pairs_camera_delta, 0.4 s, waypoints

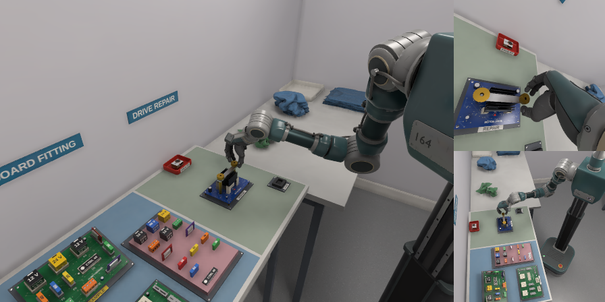R 32 38 1030, 0 84 55, -55 -46 70, 31, tips 15 23 124, 24 70 125, 6 69 125, -10 41 60, -21 39 54. Base. Camera 681, 1 -85 -53

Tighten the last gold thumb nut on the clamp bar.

position x=-2 y=+0 z=-1 rotation rx=-0.2 ry=-44.1 rz=-28.2 grip=+1 thumb thumb_x=+0 thumb_y=+0 thumb_z=+0 index index_x=+0 index_y=+0 index_z=+0 middle middle_x=+0 middle_y=+1 middle_z=+0 ring ring_x=+0 ring_y=-2 ring_z=+5 little little_x=+0 little_y=+0 little_z=+3 | base forward=+0 left=+0 turn_left=+0.0
